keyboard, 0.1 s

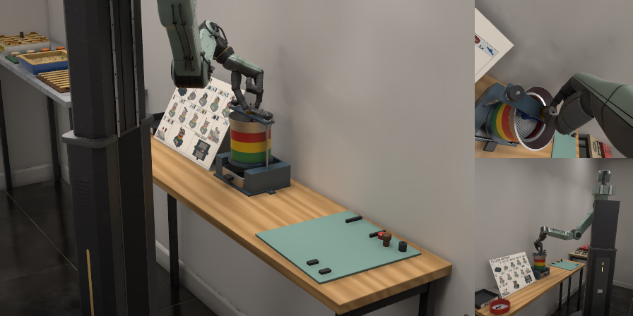R 41 699 2392, 12 93 -35, 95 -1 30, 9, tips 21 38 148, 22 77 150, 8 55 75, -14 52 67. Base. Camera 966, 0 35 94, 100 0 0

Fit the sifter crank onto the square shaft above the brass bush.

> x1
